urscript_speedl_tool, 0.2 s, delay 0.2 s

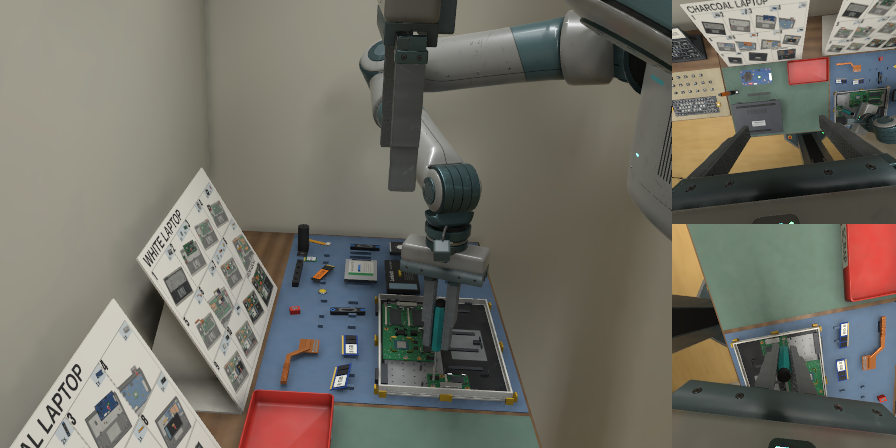R 183 630 1030, 0 100 0, -93 0 38, 19. L 68 223 713, 0 100 0, 0 0 100, 128. Base. Camera 736, 1 39 92, 100 -3 0

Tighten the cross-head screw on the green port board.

speedl(in_tool([0.000, -0.002, -0.001, 0.00, 0.00, -0.04]), a=5) # right
rq_move(254) # right
speedl(in_tool([0.000, 0.000, 0.000, 0.00, 0.00, 0.00]), a=5) # left
rq_move(0) # left
set_base([0.000, 0.000, 0.00])
